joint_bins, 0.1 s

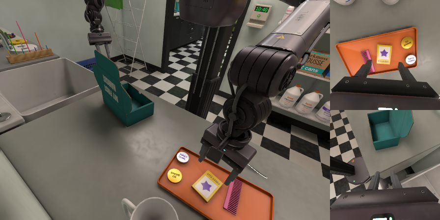R joints 90 70 -117 92 -43 28 36, 477 -292 150, 9 57 -82, 99 -15 0, 30. L joints 79 53 -104 57 -67 7 95, 531 468 98, 0 0 -100, -1 -100 0, 76. Torso joints 932. Base. Camera 817 527 475, -57 -54 -62, -74 67 9

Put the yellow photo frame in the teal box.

128 128 128 128 128 128 128 70 120 121 128 114 134 132 125 168 128 128 128 128
